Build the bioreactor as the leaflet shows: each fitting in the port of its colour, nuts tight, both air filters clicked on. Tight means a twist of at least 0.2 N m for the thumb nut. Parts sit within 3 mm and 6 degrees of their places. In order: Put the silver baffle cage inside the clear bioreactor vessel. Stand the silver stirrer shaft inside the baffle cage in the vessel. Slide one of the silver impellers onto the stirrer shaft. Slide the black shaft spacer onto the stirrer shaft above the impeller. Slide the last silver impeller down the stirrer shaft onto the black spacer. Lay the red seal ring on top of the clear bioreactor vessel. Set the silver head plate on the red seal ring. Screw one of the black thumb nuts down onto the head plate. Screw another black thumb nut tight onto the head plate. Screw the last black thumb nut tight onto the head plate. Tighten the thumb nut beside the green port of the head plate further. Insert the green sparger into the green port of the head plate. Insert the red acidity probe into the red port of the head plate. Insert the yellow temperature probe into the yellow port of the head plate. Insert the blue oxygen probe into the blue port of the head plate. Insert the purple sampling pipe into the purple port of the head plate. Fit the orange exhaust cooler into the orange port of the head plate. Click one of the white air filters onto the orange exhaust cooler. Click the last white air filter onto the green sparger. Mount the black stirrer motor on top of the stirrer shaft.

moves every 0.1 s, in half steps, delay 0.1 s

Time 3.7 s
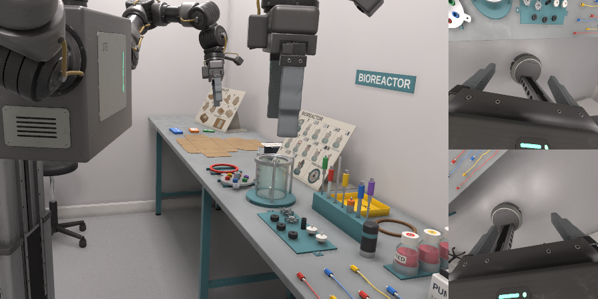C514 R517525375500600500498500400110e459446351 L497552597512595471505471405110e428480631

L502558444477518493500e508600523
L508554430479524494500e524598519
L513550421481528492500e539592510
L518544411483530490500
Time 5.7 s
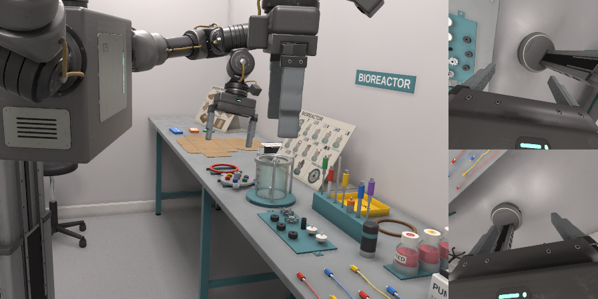C514 R517525374500600500498500400110e458446351 L506568533490596472406482471110e491501611

L509488509523522488500e525432458
L509486513521520488500e519440460
L508488515519516490500e512446465
L508488515517514492500e507452469
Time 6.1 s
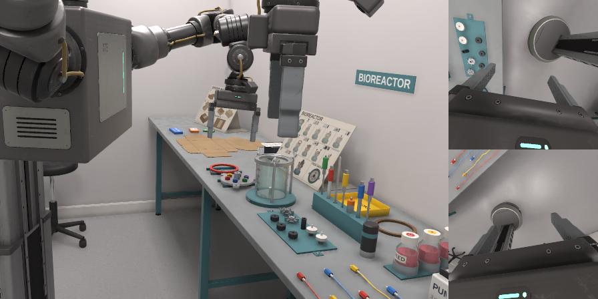C514 R517525374500600500498500400110e458446351 L508565535495599488402493483110e496488603

L508488515515512494500e505458472
L507488511513508493500e504466478
L505492509509506495500e502474484
L503496506506504497500
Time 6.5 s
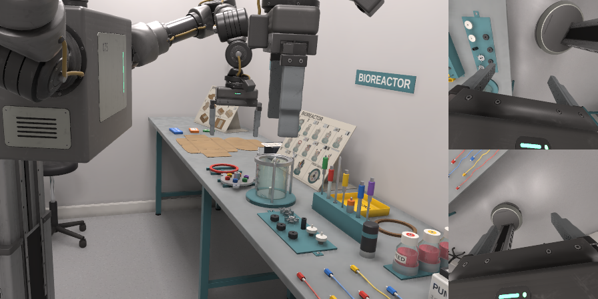C514 R517525374500600500498500400110e458446351 L509563538499600498401499490110e497480597

hold
hold
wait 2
R500500498
R498502496502500498500
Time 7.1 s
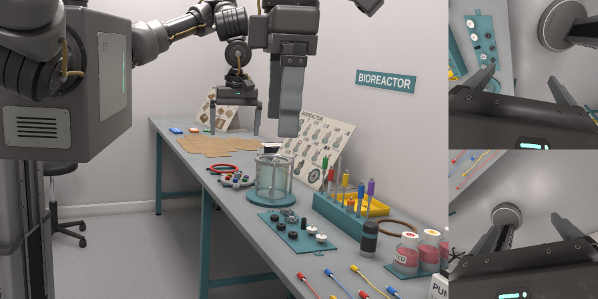C514 R517525374500600500498500400110e459446351 L509563539500600500400500491110e497478596

R499504492504502496500e489504491
R499506488504502496500e483502490
R498508486505502494500e481502488
R498512484507502495500e476506483
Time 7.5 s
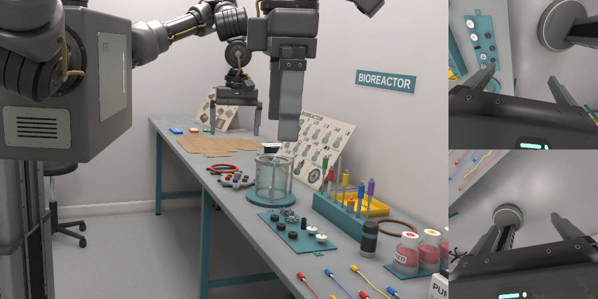C514 R517526373502600502498502400110e457446350 L509563538500600500400500491110e497478596

R498514482511504493500e470508479
R498516480513504491500e467512474
R496518477513504489500e463514472 L500498500
R494522477515504490500e461518470
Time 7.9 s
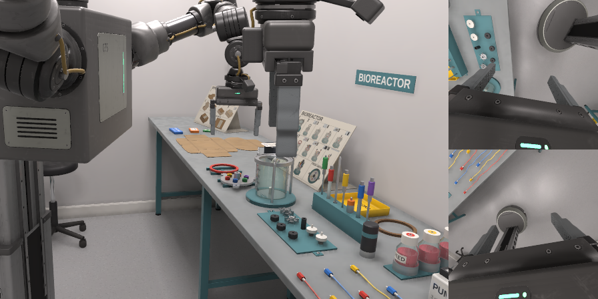C514 R517529370506599508496509400110e451448346 L510563539500600500400500491110e497478596

R494526479517504488500e457520467
R496526483520504486500e456524465
R495528487522506484500e454530465
R495532491524506485500e452536463
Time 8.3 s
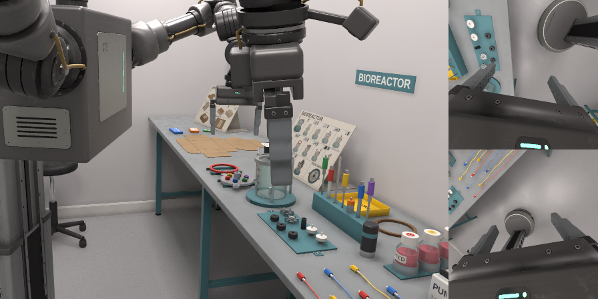C514 R516534366515597519494520402110e443452340 L509563539500600500400500491110e497478596

R494534495528506483500e452540463
R498534502530506481500e452546463
R497532510532506479500e452552463
R498530520534506480500e454558463
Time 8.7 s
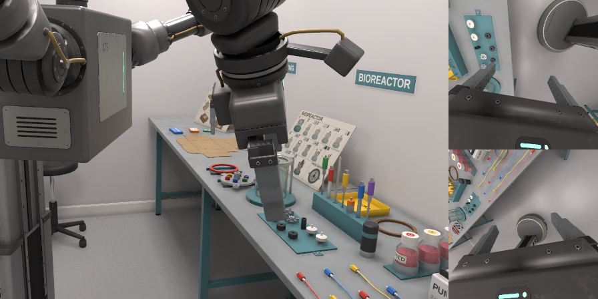C514 R515540365527590536494538408110e434459333 L509563539500600500400500491110e497478596

R501528528537506478500e458562463
R502526536541506476500e462570464
R505520543543508477500e466574466
R507514549545508475500e471580469
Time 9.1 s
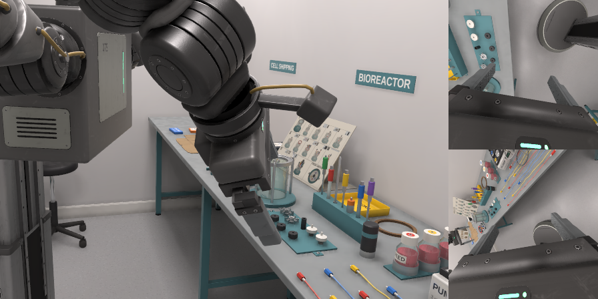C514 R515546370541573555498560420110e426471325 L509563539500600500400500491110e497478596

R508506555547508475500
R509496561549508475500
R509488563551508477500e496586479
R509480563553508478500e504588482
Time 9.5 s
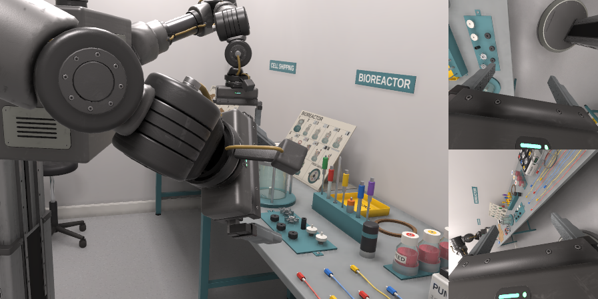C514 R517547380554545571506582443110e421487320 L509563538500600500400500491110e497478596

R509472563555510478500e510590485
R508466559555510480500e517582490
R506462555556510482500e529582493
R505460549556508486500e534576498
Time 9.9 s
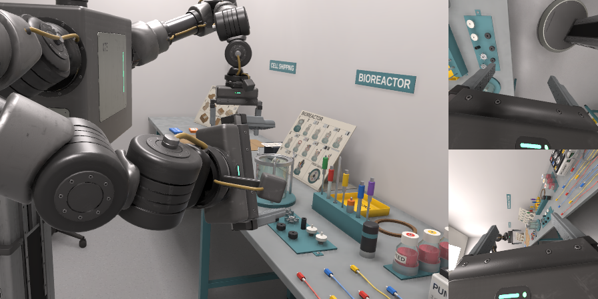C514 R518542392563509577517595475110e423504317 L509563538500600500400500491110e497478596

R503456543554508488500
R503456543551508490500
R502464555543502493500e569564512
R499472584527488491500e587552516
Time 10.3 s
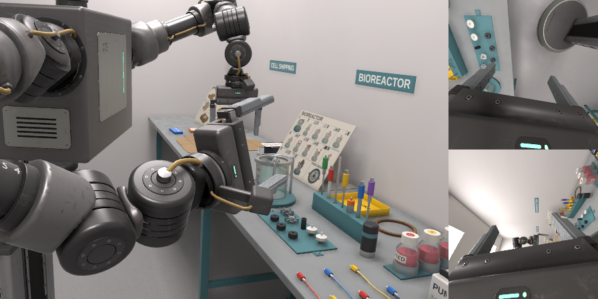C514 R519534401566476571525596509110e431518317 L509563539500600500400500491110e497478596

R490482628502472486500e606538526
R476500664476458477500e614520527
R455516676453450469500e609502534
R437530668442446459500e607484536
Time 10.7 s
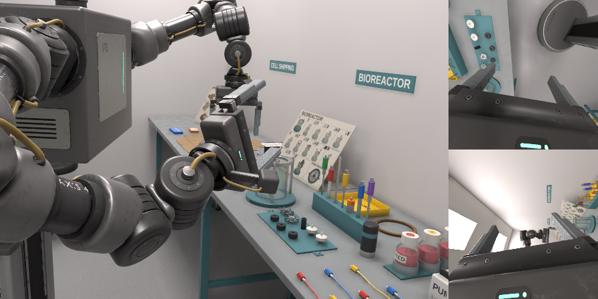C514 R518530423552467579531593518110e450527321 L509563538500600500400500491110e497478596

R424544641437444455500e593470532
R422554608437446453500e586458538
R427562579437448451500
R434568553439448449500
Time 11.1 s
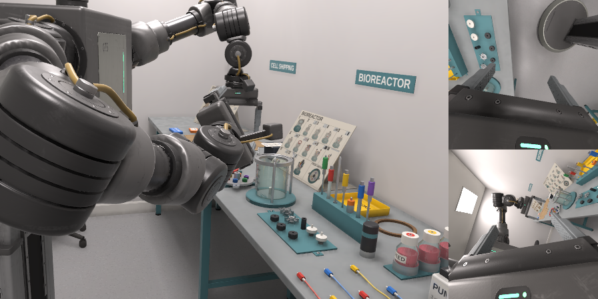C514 R505537452514493599554584498110e469522328 L509563539500600500400500491110e497478596

R445570528441450449500
R453570505441450451500
R468566484443454453500
R479560468445456454500
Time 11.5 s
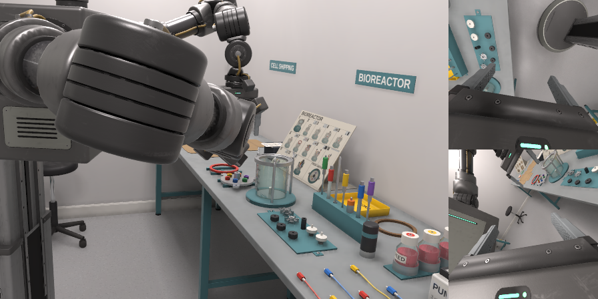C514 R493551459485533593581558493110e483511336 L510563539500600500400500491110e497478596

R491552455446458456500
R502544444446460458500
R513534437448462462500
R520522432451466466500e521434543
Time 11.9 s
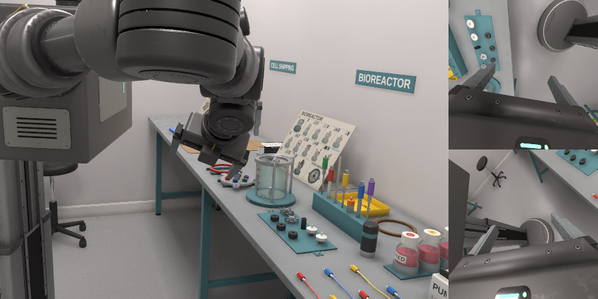C514 R491561451477569569595530502110e490496344 L509563539500600500400500491110e497478596

R526512430455470469500
R528502431457472471500
R530496433459476473500
R529490437462478478500
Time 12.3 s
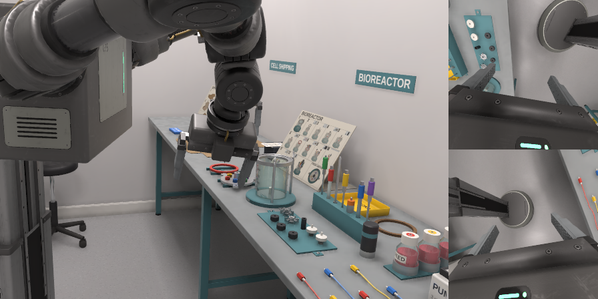C514 R496564438483590540598511517110e493484351 L510563539500600500400500491110e497478596

R528484443466482480500e503454530
R526482449470484483500e501462526
R523480454473488485500e500466522
R519482460477490487500
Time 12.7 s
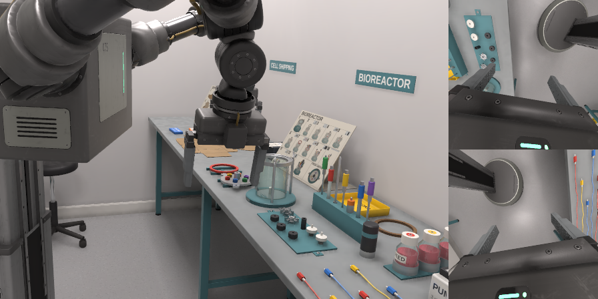C514 R501561426492598516596503528110e494474357 L509563539500600500400500491110e497478596

R515482470481492490500
R511486477487494493500
R508490485490496495500
hold
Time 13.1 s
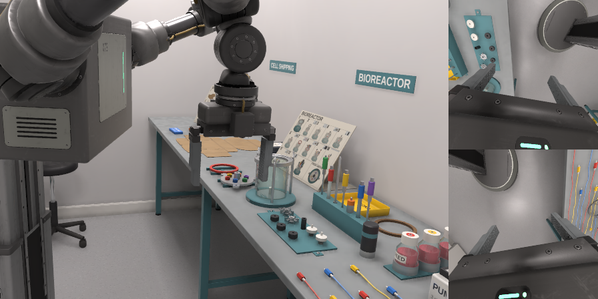C514 R504558419499600502594500534110e493469361 L509563539500600500400500491110e497478596

hold
R500500498
hold
hold
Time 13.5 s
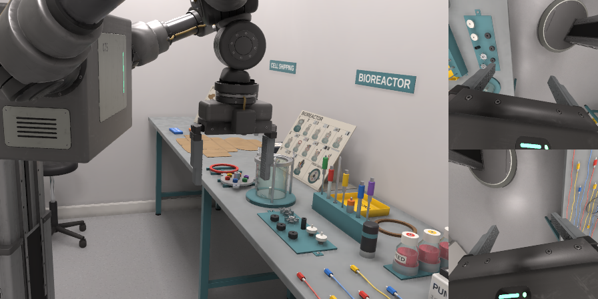C514 R505557418500600500594500535110e493468361 L509563539500600500400500491110e497478596

hold
B501500505
B504500516
B507500531
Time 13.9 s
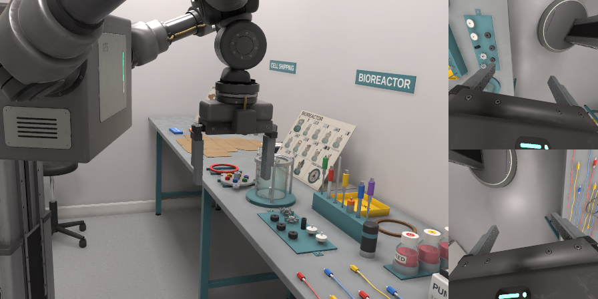C514 R506557419500600500594500535110e493468361 L509563539500600500400500490110e497478596

R504500504 L502502504 B510500544
L501502506 B512501555
R501500506 B514501564
R500500504 B516501571
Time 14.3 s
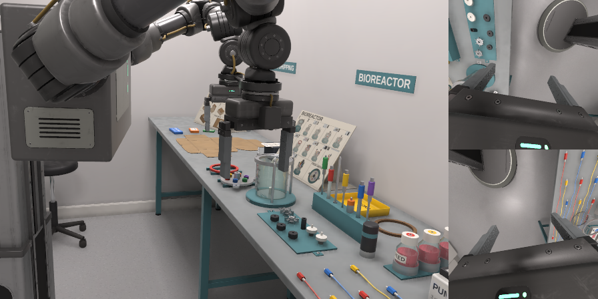C514 R517558433500600501588500548110e510468372 L504563553500600500403500477110e486478606

B517501575
L498500500 B517501578
B517501575
B516501573
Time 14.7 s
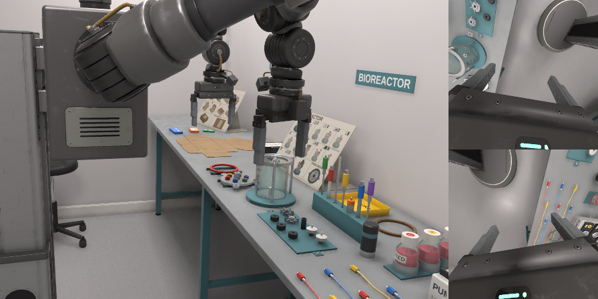C514 R531558459500600500575500566110e538468398 L492563573500600500410500456110e463478621

B515501567
B513501559
B511501547
B508501536
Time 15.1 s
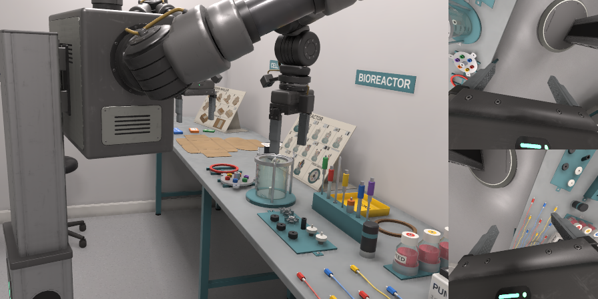C514 R539558484500600500561500579110e557468426 L478563588500600500420500439110e439478629

B505500523
L502498496
R499498494
hold
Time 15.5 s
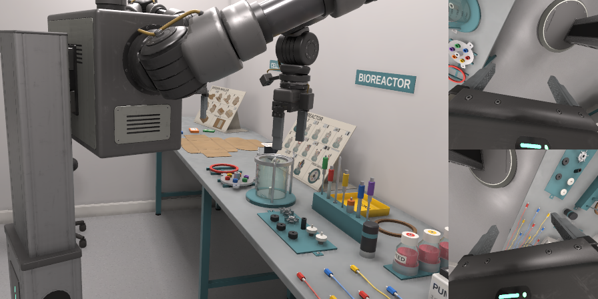C514 R540558491500600500557500582110e563468437 L474563591500600500424500435110e430478631

hold
hold
hold
R513500487
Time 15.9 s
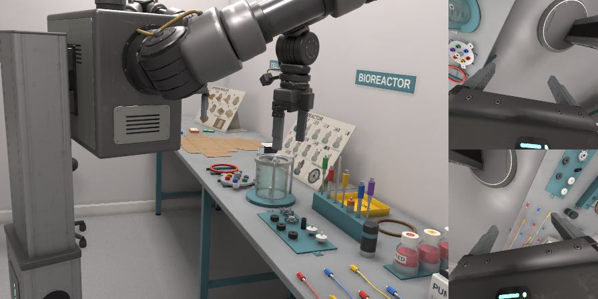C514 R540557490500600500557500582110e563468436 L474563591500600500424500435110e431478631

R532504469500500500492
R556512446
R576522428500500500489e498520411
R590530415e493524401
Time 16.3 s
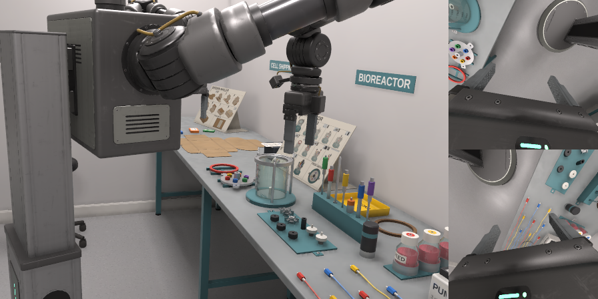C514 R547559483500600500557500582097e564470429 L474563591500600500424500435110e431478631

R592534414500500500494e493534403
R592538414e494546407
R594540414500500498494
R594542412
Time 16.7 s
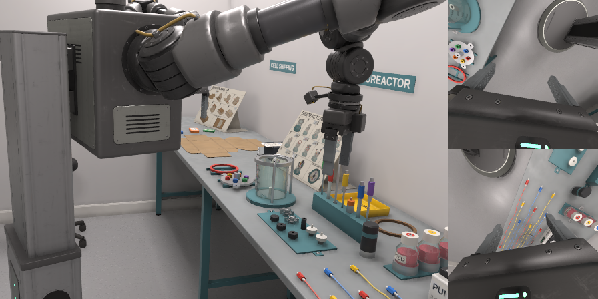C514 R565566467499600501557500582085e562477410 L474563591500600500424500435110e430478631

R594542412498500498494
R594544414
R592546416498500498495e492536463
R592548417e493530471
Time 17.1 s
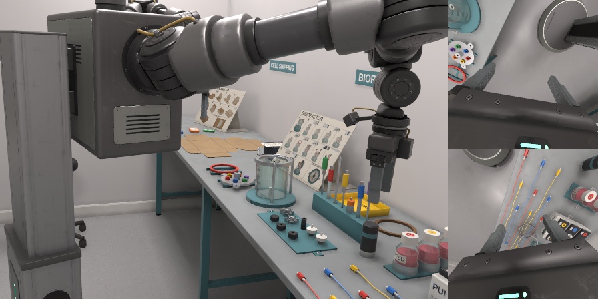C514 R583574449499600500557500582074e560487397 L474563591500600500424500435110e430478631

R592552417500500498494e498530482
R592556416e503540488
R589558419500500498495e508548497
R587564421e513552507
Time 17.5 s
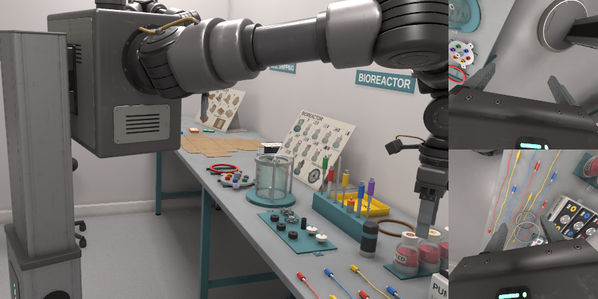C514 R600585433499600501557500582063e560493393 L474563591500600500424500435110e430478631

R580566428e518550520
R567562441e517546524
R551556457498500498497e517546526
R531546475
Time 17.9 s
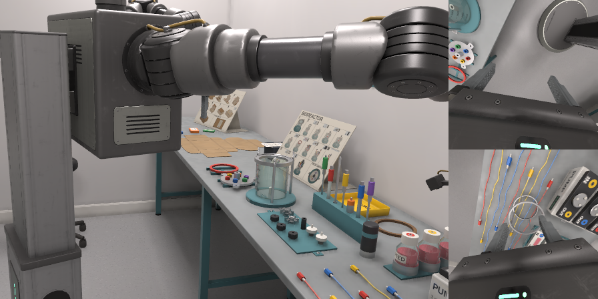C514 R615597419499600500557500582060e563503396 L474563591500600500424500435110e430478631

R517536488
R509526495
R504516498
R502508502
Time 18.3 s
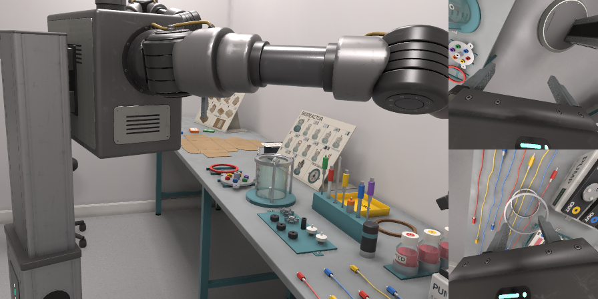C514 R618604416500600500557500582060e565509399 L474563591500600500424500435110e431478631

hold
hold
R500500500
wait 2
R502504502500516500500
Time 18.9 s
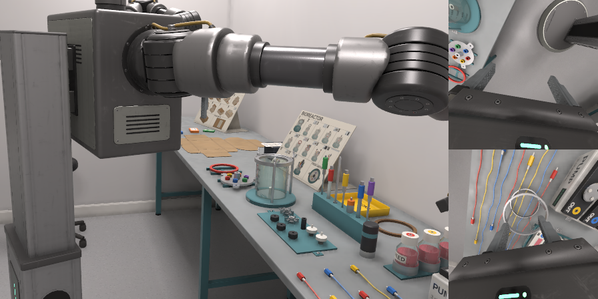C514 R618605417500600500557500582060e565509399 L474563591500600500424500435110e431478631

R503510506500534500500
R503518508500552500500
R503522506500562500500
R502528502500552500500
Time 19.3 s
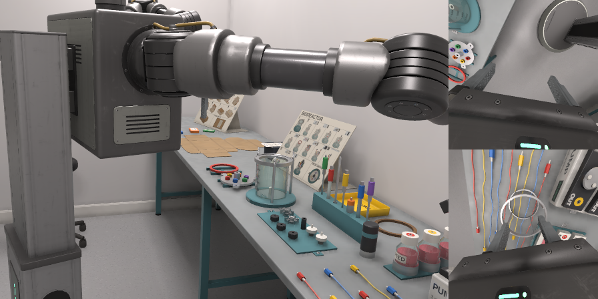C514 R619607418500600500575500566060e566511401 L474563591500600500424500435110e431478631

R502532502500534500500
R500530502
R500524502500504498520
hold
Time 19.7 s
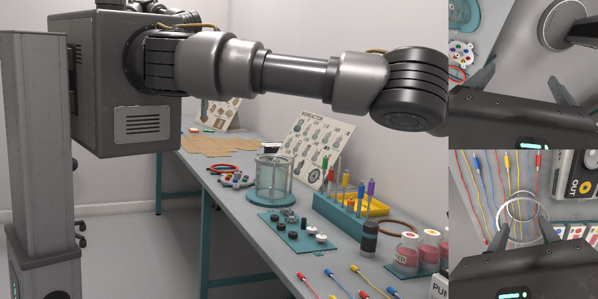C514 R619613418500600500587500549060e566515402 L474563591500600500424500435110e430478631

hold
R500500500502500500500
hold
hold
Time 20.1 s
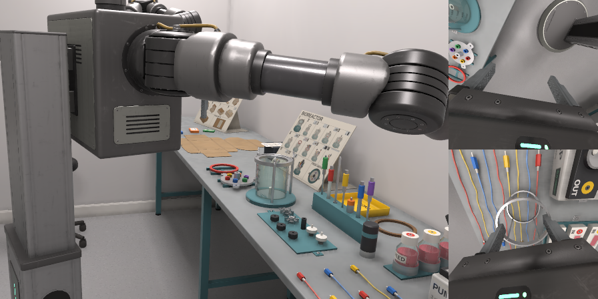C514 R619614418500600500587500549078e566516402 L474563591500600500424500435110e430478631

hold
R500476500
R498454504
R489436523500500500500
R477434548
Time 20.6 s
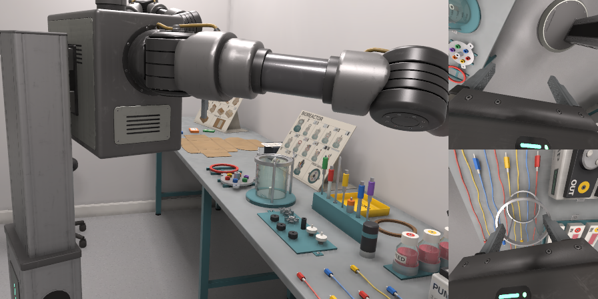C514 R619610418500600500587500549078e566514401 L474563591500600500424500435110e431478631

R465434579500498500500
R459436600
R454440610e508460523
R452444611500498500500e512454538
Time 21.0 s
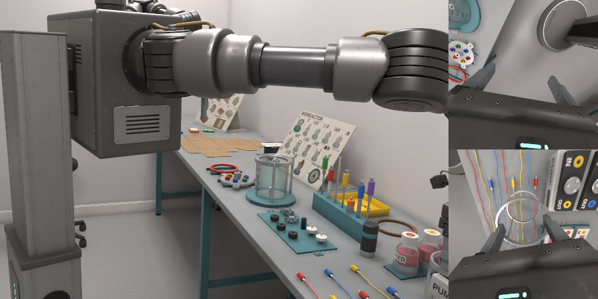C514 R613598432500600500587499549078e565508400 L474563591500600500424500435110e431478631

R449446613e514446552
R449448615500496502500e516450560
R449450615e514448570
R451452615e512456572
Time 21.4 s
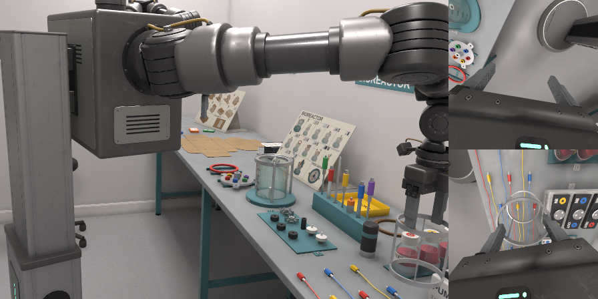C514 R604587454501600500586500551078e568498409 L474563591500600500424500435110e431478631

R451452615500498500500e510460576
R449452615e505454583
R449454615502496500500e500452589
R449454615e498460592
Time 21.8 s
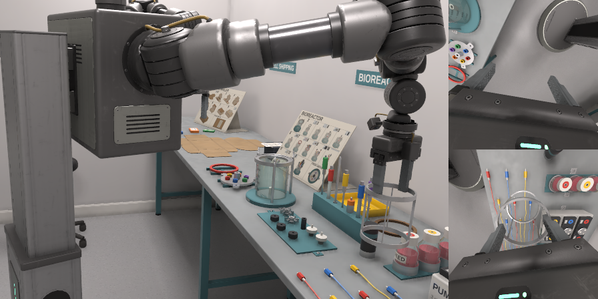C514 R594578476500600500586500552078e570490424 L474563591500600500424500435110e431478631

R449454615e493462598
R449456615500498500500e485454603
R449456617500496500500e478456606
R449458617e474466606
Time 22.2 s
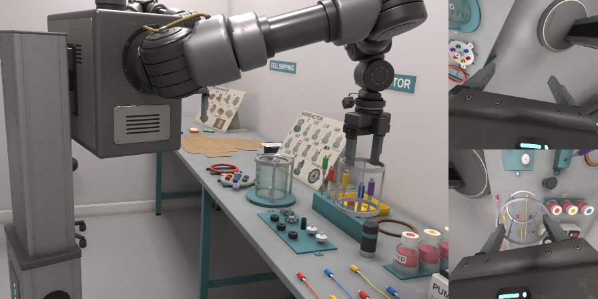C514 R585569499500600500585500553078e568481442 L474563591500600500424500435110e431478631

R449458617e471474603
R449460615500498500500e462474605
R449460617e450466607
R451462615502496500500e444470605
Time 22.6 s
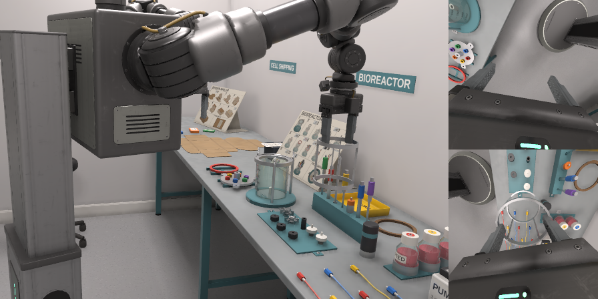C514 R575561522500600500584500555078e563475463 L474563591500600500424500435110e431478631

R454466606e443478598
R460472590e448490585
R470482567500498500500e461500564
R481490546
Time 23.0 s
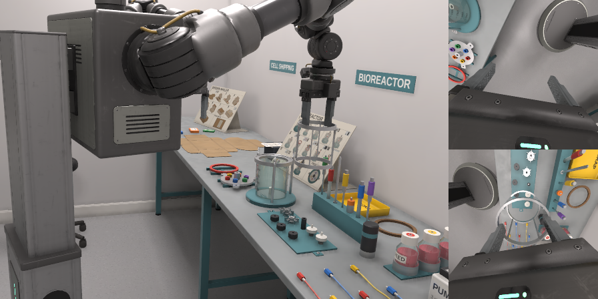C514 R566555543500600500583500556078e552471483 L474563591500600500424500435110e431478631

R489498523
hold
hold
hold
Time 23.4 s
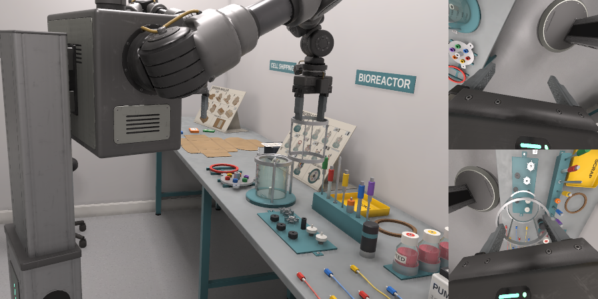C514 R563554549500600500582500557078e548471489 L474563591500600500424500435110e431478631

hold
B501500501
B505500509
B514500523
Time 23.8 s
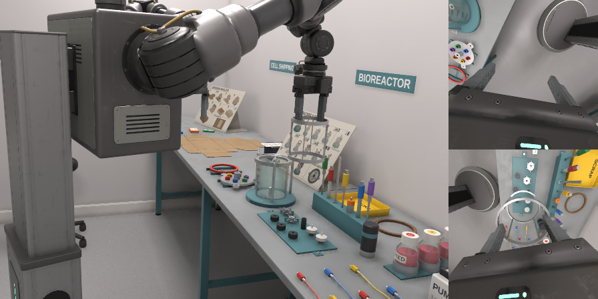C514 R563553549500600500582500557078e548471489 L474563591500600500424500435110e431478631

B524501540
R503502508 L501504508 B533502554
R501504512 L501504510 B540502565
R499502510 B543503569
